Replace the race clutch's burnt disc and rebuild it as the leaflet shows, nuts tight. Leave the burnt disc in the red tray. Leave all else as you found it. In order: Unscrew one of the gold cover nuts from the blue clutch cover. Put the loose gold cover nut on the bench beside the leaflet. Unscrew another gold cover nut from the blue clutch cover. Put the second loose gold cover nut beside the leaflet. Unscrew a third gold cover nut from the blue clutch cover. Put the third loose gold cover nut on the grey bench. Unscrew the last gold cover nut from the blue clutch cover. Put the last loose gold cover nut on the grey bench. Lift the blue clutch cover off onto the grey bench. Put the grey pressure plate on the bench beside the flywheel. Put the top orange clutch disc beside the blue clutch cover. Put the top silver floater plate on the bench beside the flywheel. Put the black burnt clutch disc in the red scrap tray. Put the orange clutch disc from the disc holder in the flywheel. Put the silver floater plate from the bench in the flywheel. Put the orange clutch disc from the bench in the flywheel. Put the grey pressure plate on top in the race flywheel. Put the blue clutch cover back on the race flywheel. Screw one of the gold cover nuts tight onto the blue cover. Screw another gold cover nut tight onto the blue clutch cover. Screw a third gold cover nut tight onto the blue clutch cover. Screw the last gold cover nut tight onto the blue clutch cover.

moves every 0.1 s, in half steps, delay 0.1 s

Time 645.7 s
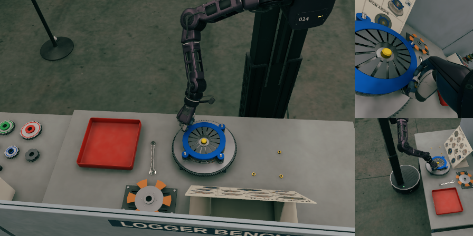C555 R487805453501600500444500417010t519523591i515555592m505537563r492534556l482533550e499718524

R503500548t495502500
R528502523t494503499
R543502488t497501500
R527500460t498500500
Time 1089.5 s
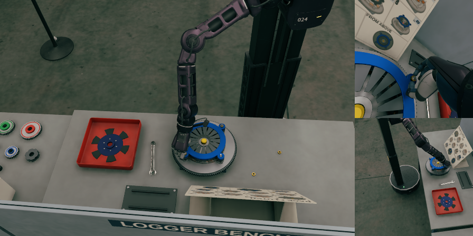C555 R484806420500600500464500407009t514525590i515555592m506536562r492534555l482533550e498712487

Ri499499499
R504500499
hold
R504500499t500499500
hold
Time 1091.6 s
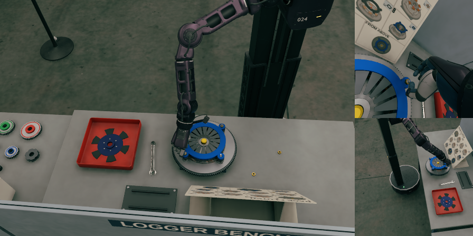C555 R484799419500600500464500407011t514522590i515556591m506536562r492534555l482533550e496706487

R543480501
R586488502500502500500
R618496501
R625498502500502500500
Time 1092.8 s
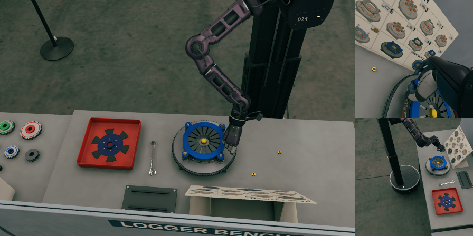C555 R539797418500600500460500408014t514520590i515558591m506536562r492534555l482533550e507722480

R560572460500504500500
R551582455500504500500
R548586452500504500500e587556463
R544582451500504500500
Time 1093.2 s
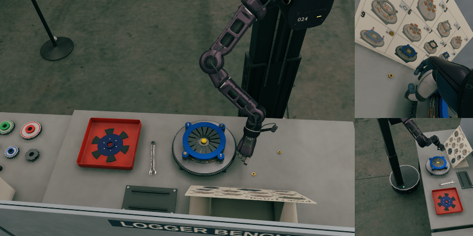C555 R549809411500600500458500409015t514520590i515558591m506536562r492534555l482533550e518732476

R530556467
hold
hold
hold
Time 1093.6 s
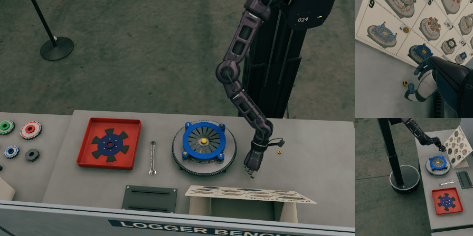C555 R556821405500600501456501410015t514520590i515558591m506536562r492534555l482533550e530739470

hold
hold
hold
R502500499
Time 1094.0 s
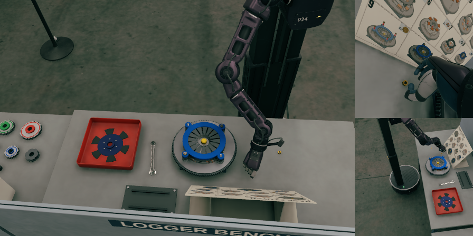C555 R555821405500600500456500410015t514520590i515558591m506536562r492534555l482533550e530739471

hold
hold
R500498500
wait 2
R501512502500488500500
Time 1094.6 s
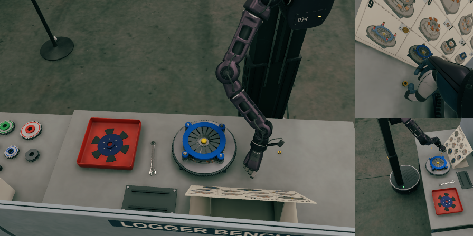C555 R555821404500600500456500410015t514520590i515558591m506536562r492534555l482533550e530739470

R503524501500476500500
R503532501500468500500
R503530501500470500500
R501524502500480500500
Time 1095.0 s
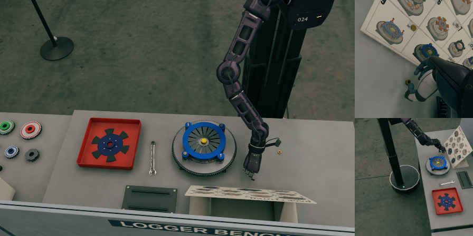C555 R555825404500600500471500404015t514520590i515558591m506536562r492534555l482533550e531739470

R503520501
R503516501
R503514501
R501508502
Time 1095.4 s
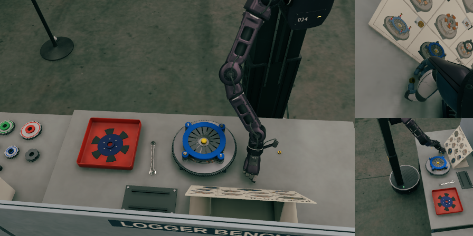C555 R555830404500600501477501403015t514520590i515558591m506536562r492534555l482533550e534741470

R501504502
hold
Ri499501501
hold
Rt500505500i500496501
hold
Ri500495500
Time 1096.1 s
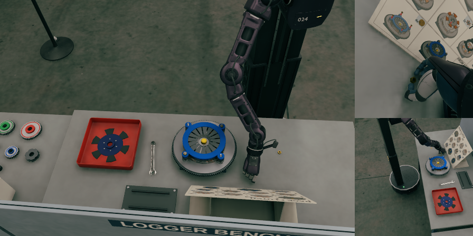C555 R555830404500600500477500403012t514522590i514557591m506536562r492534555l482533550e534741470

Ri500495500
Rt500501500i500496500
R503500501t500497500i501496500
Rt500496500i501496500
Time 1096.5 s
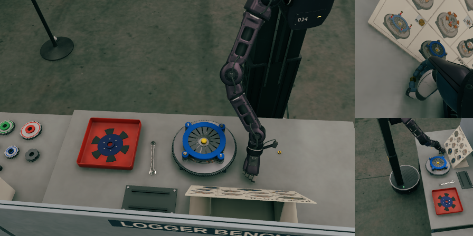C555 R555830404500600500477500403006t514525590i515551591m506536562r492534555l482533550e534741470

Ri501496501
Ri500496501
Ri500496501
Ri500496500
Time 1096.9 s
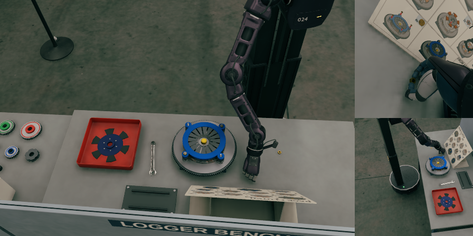C555 R555830404500600500477500403007t514522590i516547591m506536562r492534555l482533550e534741470

Rt500501500i500499500
Rt500504499i500498498m500500499r500500499l500500499
Rt500506499i500497498m500500497r500500497l501500498
Ri501497498
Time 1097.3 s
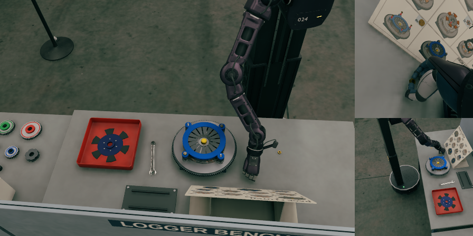C555 R555830404500600501477501403005t514523590i516545591m506536562r492534555l482533550e534741470

Rt500505498i501495498m500500497l501500498
Rm500500497r500500498l501500498
Rt500503498r500500498
Rm500500497r500500498l500500498
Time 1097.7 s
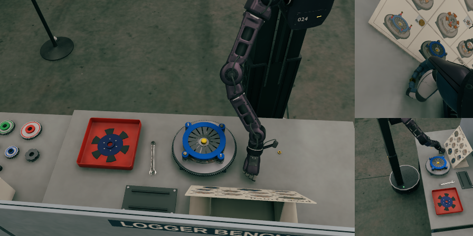C555 R555830404500600500477500403004t514525591i516546592m506536558r492533552l483533547e534741470

hold
R502498499m500500497r500500498l500500498
R502492499
R502486499
R500482500m500501499r500501498l500501499
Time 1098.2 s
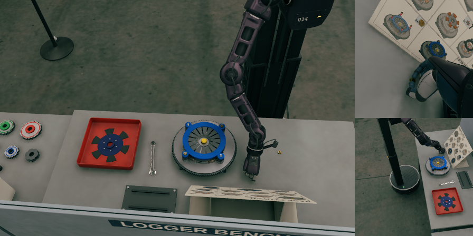C555 R555829404500600501477501403004t515525591i516547592m506536554r492533549l482533545e533741470

R501478502
R501470502
R503458501e469476497
R500452500m500501499r499501499l500501499
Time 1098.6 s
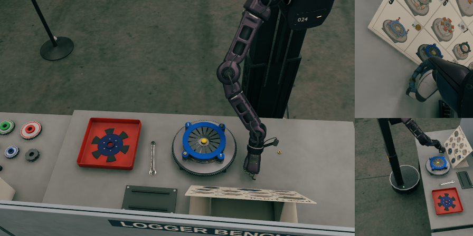C555 R555825404500600500477500403004t515525590i516547592m506537553r492534548l482534544e529738471

R503464501
R503484503500498500500
R503496501
hold
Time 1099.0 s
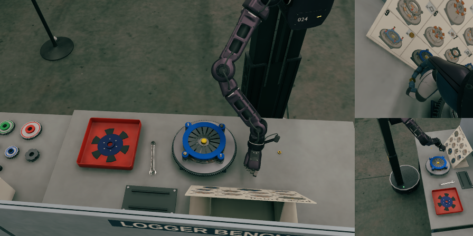C555 R555819404500600500477500403004t515525590i516547592m506538553r491535547l482535543e526736470

hold
R499462503
R495428504500504500500
R486424508500516500500
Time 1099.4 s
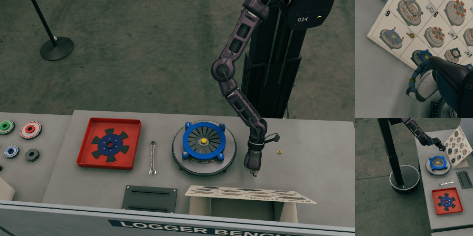C555 R555815404500600500477500403004t515525590i516547592m506538553r491535547l482535543e522733471

R480450514500528500500
R473468519500536500500
R469474520500538500500e483490506
R469474520500540500500
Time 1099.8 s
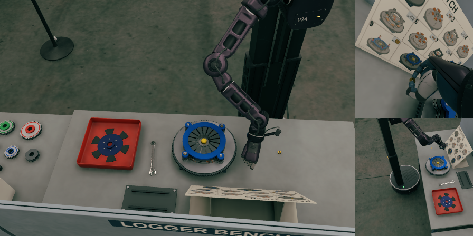C555 R551805407500600500460500409005t515525590i516547592m506538553r491535547l482535543e517730473

R469474520501540502500
R467474521501540502500
R467474521500540500500
R468476518500538500500
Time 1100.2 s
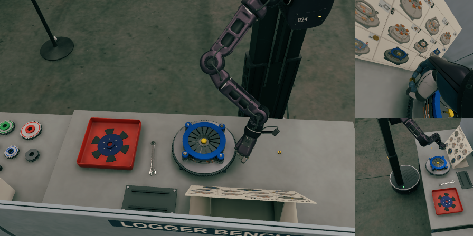C555 R544800411500600500437500422005t515525591i516547592m506538553r491535547l482535543e515729474

R463478516500536500500
R444484515501524502500
R424490514
R412496512
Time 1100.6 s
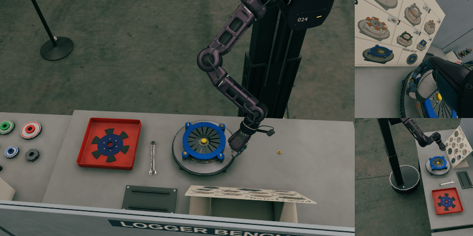C555 R537797413500600500423500436004t515525590i516547592m506538553r491535547l482535543e513727476

R416504510
R443516507500500500500e481480511
R474524504
R494518500
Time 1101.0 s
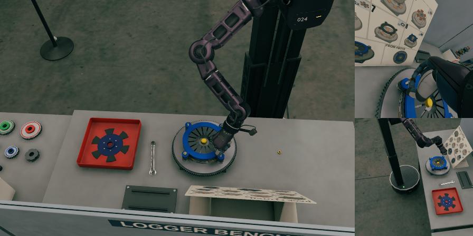C555 R521799415500600500422500437004t515525590i516547592m506538553r491535547l482535543e506722480

hold
hold
R503500501
hold
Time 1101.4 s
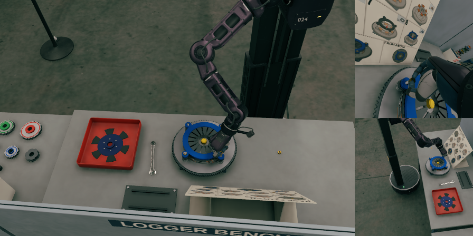C555 R520800415500600500422500437005t515525591i516547592m506538553r491535547l482535543e507722480

R503502501t499502499i501493496r500501500
R503506501
R503508501
R503508501
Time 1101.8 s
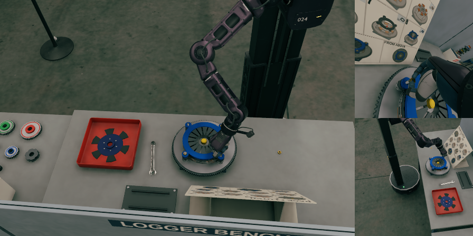C555 R520801415500600500422500437005t514525591i515547592m506538552r491535547l482535543e507722480

R503506501
R501506502
hold
R503504501
